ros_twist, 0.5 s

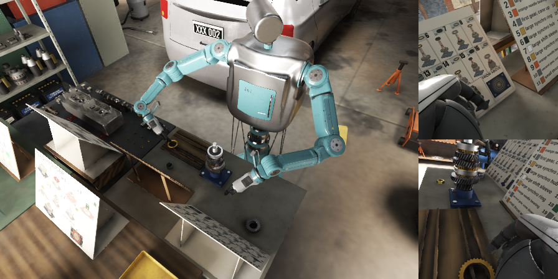R 418 -382 77, -39 31 -87, 63 78 0, 40, tips 15 9 124, 15 85 126, 6 43 74. L 543 122 132, -12 -41 -91, -96 28 0, 55, tips 16 1 125, 15 -95 126, 6 -43 74. Base. Camera 1075 396 1105, -54 -40 -74, -56 83 -4

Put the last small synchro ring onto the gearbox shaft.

right_twist: {linear: {x: 0.009, y: 0.033, z: -0.077}, angular: {x: 0.00, y: 0.00, z: 0.00}}
right_gripper: {position: 0.040}
right_thumb: {thumb_x: 0.000, thumb_y: 0.000, thumb_z: 0.000}
right_index: {index_x: 0.000, index_y: 0.000, index_z: 0.000}
right_middle: {middle_x: 0.000, middle_y: 0.000, middle_z: 0.000}
left_twist: {linear: {x: 0.000, y: 0.000, z: 0.000}, angular: {x: 0.00, y: 0.00, z: 0.00}}
left_gripper: {position: 0.056}
left_thumb: {thumb_x: 0.000, thumb_y: 0.000, thumb_z: 0.000}
left_index: {index_x: 0.000, index_y: 0.000, index_z: 0.000}
left_middle: {middle_x: 0.000, middle_y: 0.000, middle_z: 0.000}
cmd_vel: {linear: {x: 0.000, y: 0.000}, angular: {z: 0.000}}
